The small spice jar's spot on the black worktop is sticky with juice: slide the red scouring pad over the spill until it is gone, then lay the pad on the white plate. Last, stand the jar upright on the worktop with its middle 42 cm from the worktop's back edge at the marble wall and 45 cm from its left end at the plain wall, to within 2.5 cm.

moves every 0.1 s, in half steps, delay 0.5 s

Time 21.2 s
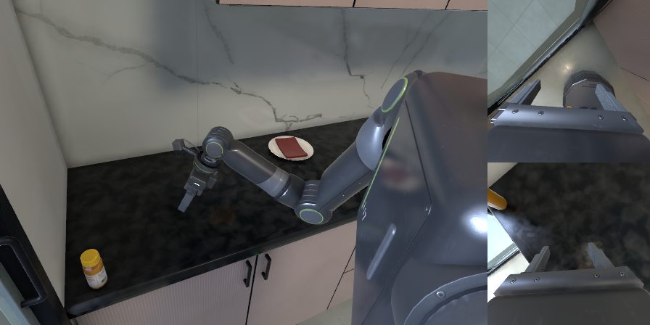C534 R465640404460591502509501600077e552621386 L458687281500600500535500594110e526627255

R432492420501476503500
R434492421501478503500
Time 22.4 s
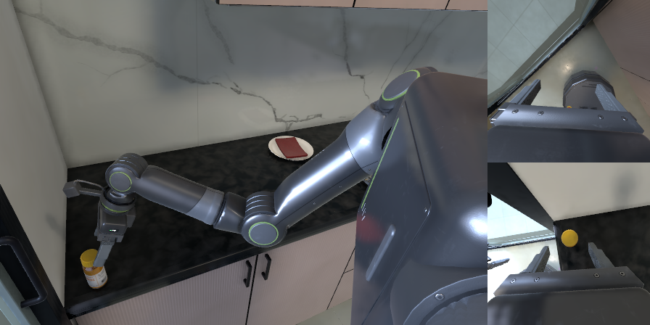C534 R427637358461591486464500593077e519606359 L458687281500600500535500594110e526627255

R503500502
R504500505
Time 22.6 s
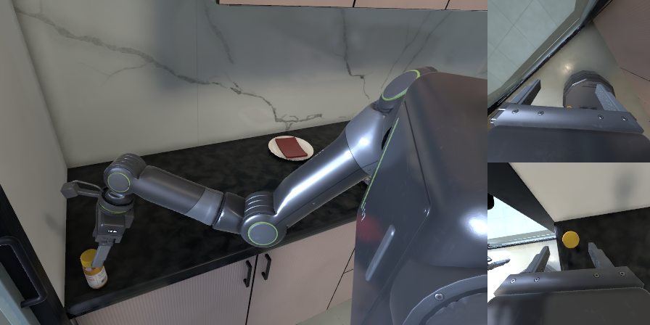C534 R427637358461591485465500594077e519606359 L458687281500600500535500594110e526627255

hold
hold
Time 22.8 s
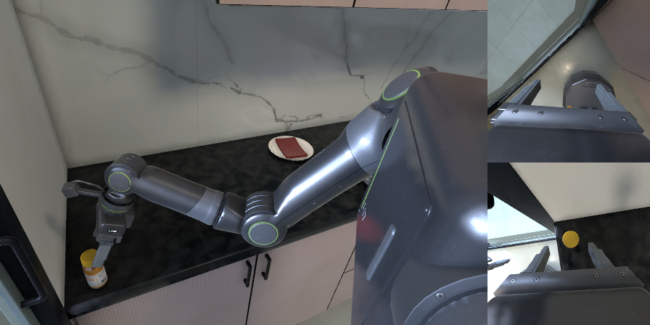C534 R427637359461591485465500594077e519606359 L458687281500600500535500594110e526627255

R502500501
R494512499
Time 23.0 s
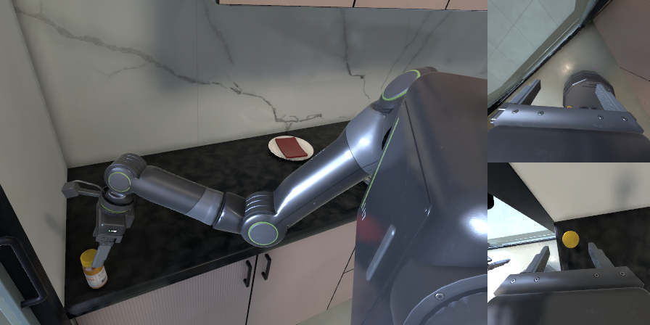C534 R427637359461591485465500594077e519606359 L458687281500600500535500594110e526627255

R486528496
R478546493
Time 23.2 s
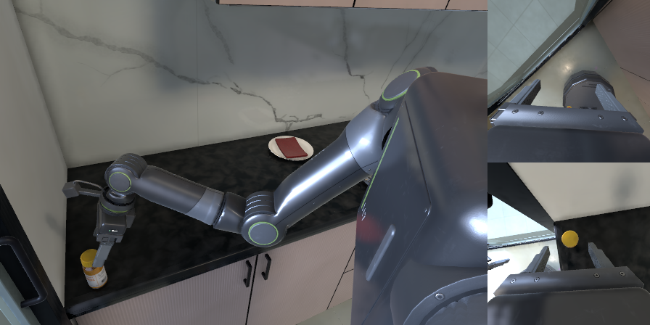C534 R427637359461591485465500594077e519606359 L458687281500600500535500594110e526627255

R473558490
R476560492
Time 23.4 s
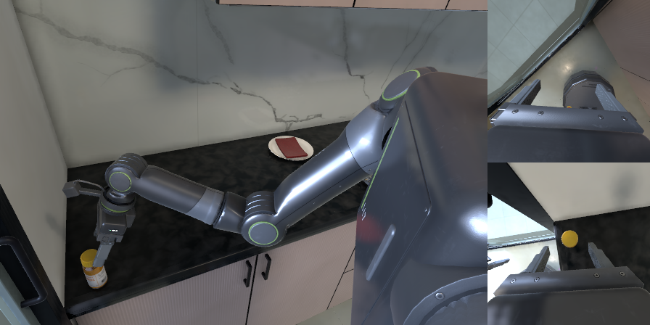C534 R427638359461591485465500594077e519606359 L458687281500600500535500594110e526627255

R483554494499500502478
R492542495
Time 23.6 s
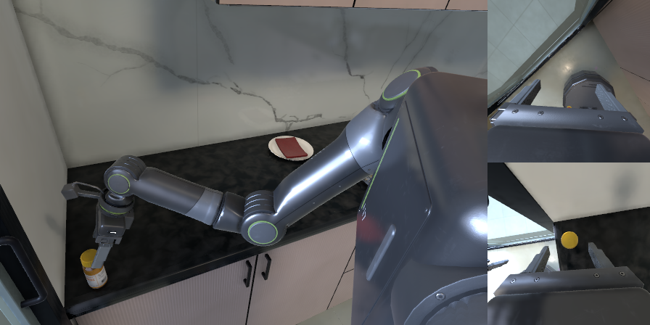C534 R425641359461591485465500594077e518605360 L458687281500600500535500594110e526627255

R497530498
R501516498
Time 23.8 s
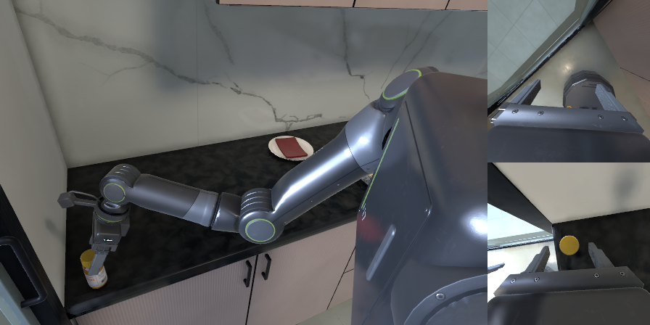C534 R422648358461591485465500594077e516603360 L458687281500600500535500594110e526627255

hold
hold
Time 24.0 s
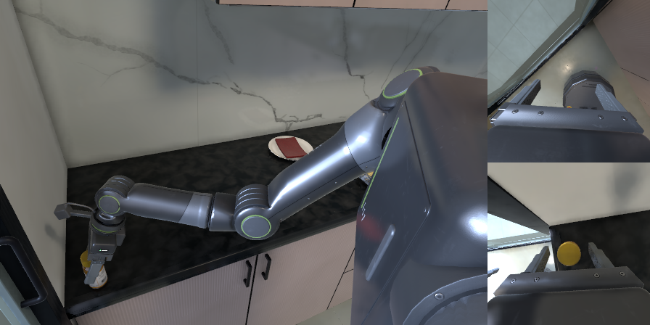C534 R419654357461591485465500594077e514602361 L458687281500600500535500594110e526627255

R504498500500500500460
R503498502500500500460
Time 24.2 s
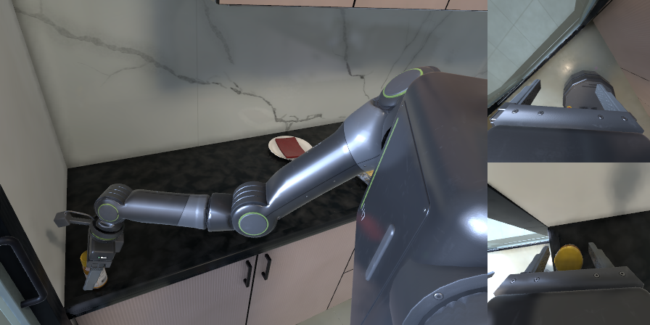C534 R419658357461591485465500594077e514601361 L458687281500600500535500594110e526627255

R502498501500500500460
R502498501500500500490
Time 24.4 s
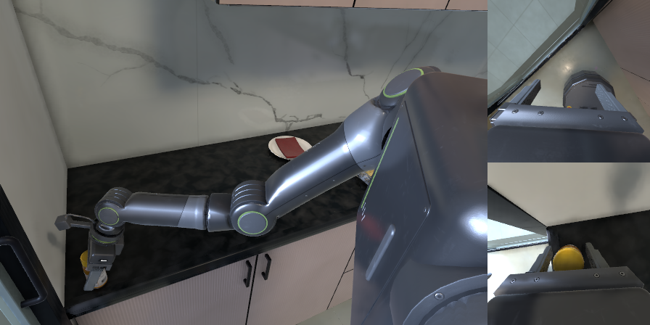C534 R418659356460591485465500594055e513601361 L458687281500600500535500594110e526627255

R504494500500500500490
R505476503500500500490
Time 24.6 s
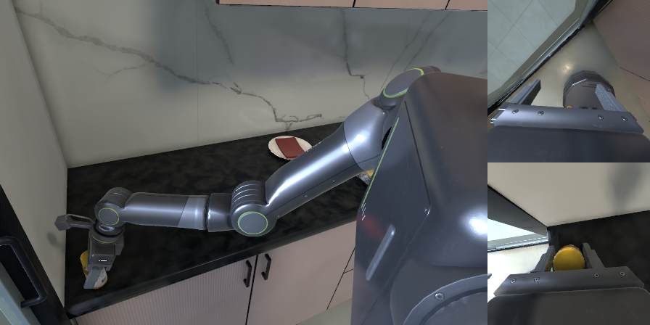C534 R419659356460591485465500594042e514601361 L458687281500600500535500594110e526627255

R510458506
R537456528
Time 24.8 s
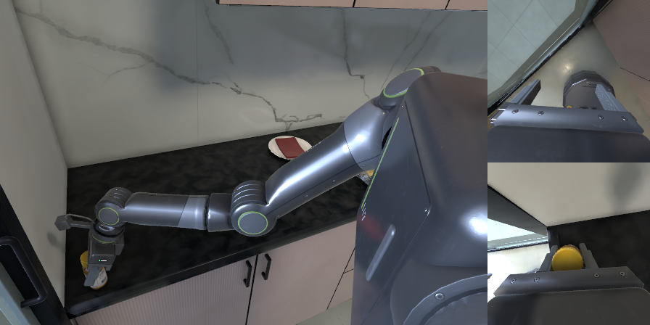C534 R419659356461591485465500594041e513600361 L458687281500600500535500594110e526627255

R565466550
R579480566
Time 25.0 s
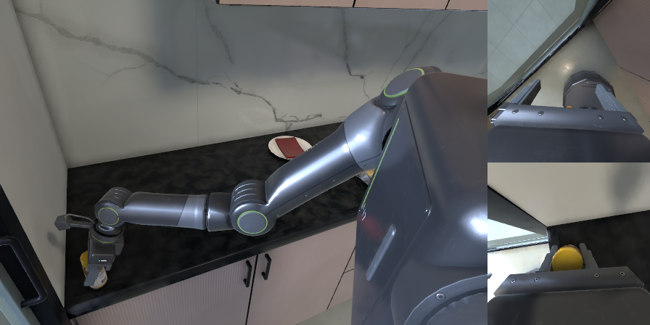C534 R419658357461591485465500594041e513601361 L458687281501600500535500594110e526627255

R585492572
R585498572
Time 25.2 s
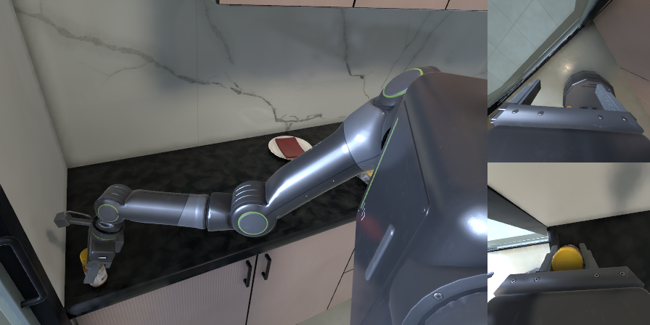C534 R419654357461591485465500594041e514602361 L458687281501600500535500594110e526627255

R586500573
R585500572
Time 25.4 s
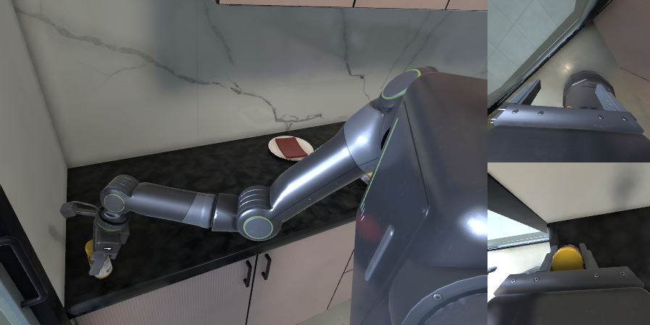C534 R428650364461591485465500594041e520607362 L458687281500600500535500594110e526627255

R585500572
R585500572
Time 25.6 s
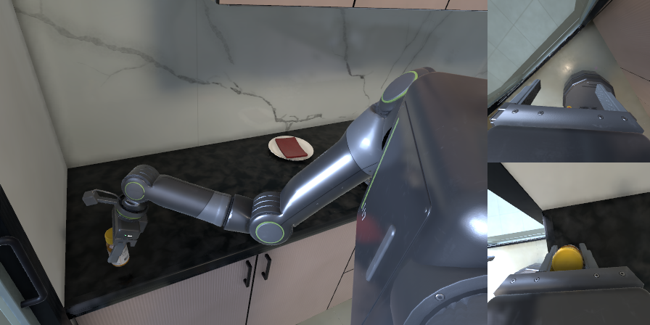C534 R437649372461591485465500594041e528612366 L458687281500600500535500594110e526627255

R588498571
R586498570
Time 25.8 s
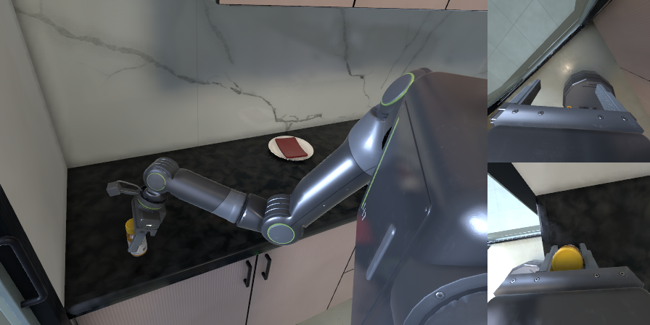C534 R444649378461591485465500594041e535617370 L458687281500600500535500594110e526627255

R586498570
R583498571
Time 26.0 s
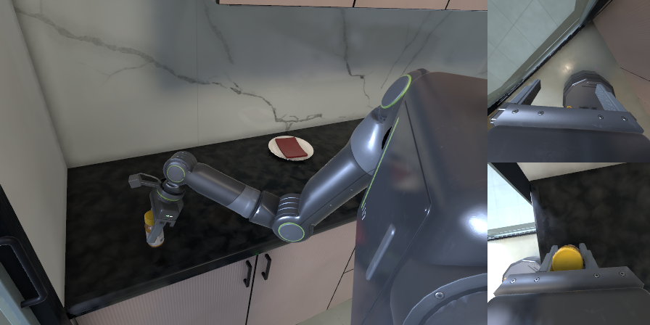C534 R456649388461591485465500594041e543620376 L458687281500600500535500594110e526627255

R583498571
R582500568
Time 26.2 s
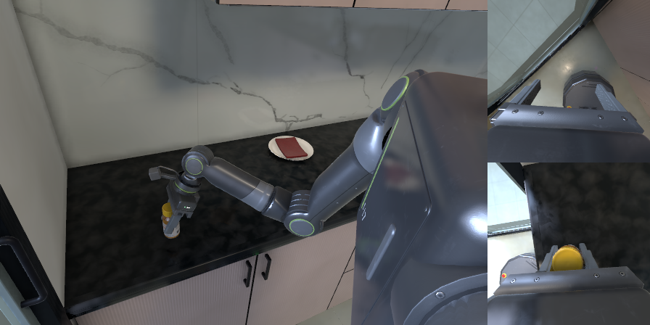C534 R463649394461591485465500594041e552621383 L458687281500600500535500594110e526627255

R577502562
R553510543
